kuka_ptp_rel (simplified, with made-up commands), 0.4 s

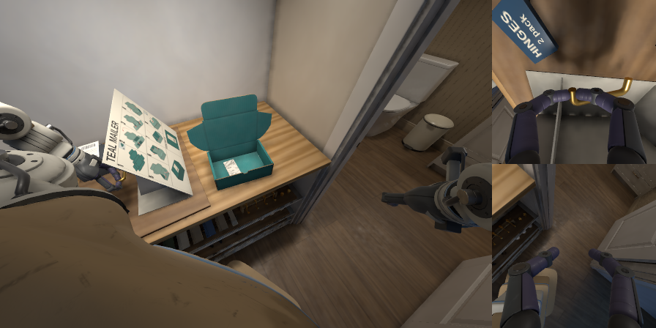R joints 136 7 -118 127 -70 -1 -74, 408 -179 244, 53 -17 -83, 7 -97 25, 47, tips 0 -32 146, 0 31 147. L joints 63 125 -93 112 -48 13 -35, 133 589 88, 24 -11 -96, 43 90 0, 5, tips 0 10 130, 0 -12 129. Torso joints 522. Base. Head 32 49. Camera 86 42 568, 55 34 -76, 52 -85 0

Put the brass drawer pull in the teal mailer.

R: PTP_REL {A1 0.16, A2 -0.07, A3 0.15, A4 0.32, A5 -0.08, A6 0.06, A7 0.37}
R: GRIP(47.1)
L: PTP_REL {A1 0.05, A2 0.21, A3 -0.17, A4 0.03, A5 0.13, A6 0.08, A7 -0.19}
L: GRIP(0.0)
L: SET_thumb({thumb_x 0.0, thumb_y -0.1, thumb_z -1.0})
L: SET_index({index_x 0.0, index_y -0.6, index_z 1.1})
SET_base({forward 24.1, left -18.0, turn_left 2.66})
